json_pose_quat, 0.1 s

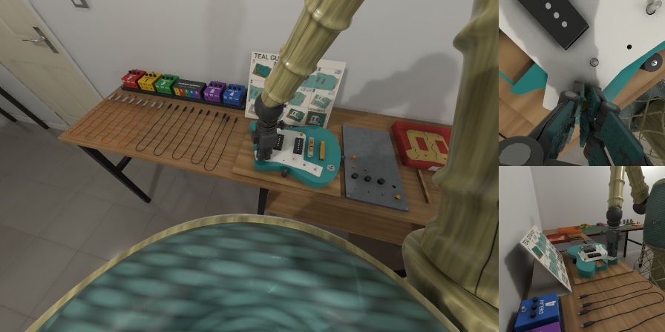R 566 5 80, 0 1 -100, -93 -38 0, 7. Base. Head 7 55. Camera 122 8 636, 57 7 -82, 12 -99 0
{"arm": {"position": [0.566, 0.005, 0.080], "rotation": [0.002, -0.830, 0.558, 0.003], "gripper": 0.007}, "base": [0.000, 0.000, 0.000], "head": [0.119, 0.960]}

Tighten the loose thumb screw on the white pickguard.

{"arm": {"position": [0.567, 0.005, 0.081], "rotation": [-0.002, -0.783, 0.622, 0.000], "gripper": 0.000}, "head": [0.119, 0.959]}
